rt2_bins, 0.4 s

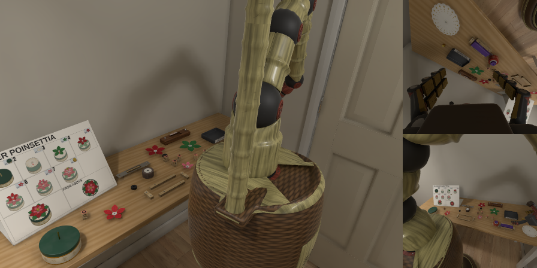R 304 -570 1006, 62 15 -77, -49 84 -23, 119. Camera -257 674 1612, 50 -73 -47, -81 -58 4

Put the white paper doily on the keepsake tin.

0 134 107 115 108 169 159 25
